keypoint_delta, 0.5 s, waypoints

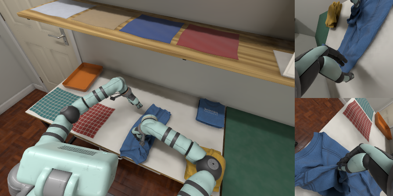R -6 776 397, 22 97 -9, -80 23 55, 0, tips 12 35 105, 19 41 105, 3 39 103. L -37 743 613, 13 94 32, -85 -6 52, 30, tips 13 -18 104, 17 -61 105, 4 -61 105. Base. Camera 1641, 4 74 67, 100 -5 0

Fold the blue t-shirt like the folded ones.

R488514502501500500501501500t506540474i494472482m501490493 L500500499496500503504500498t500500500i500500500m500499500 B500500500
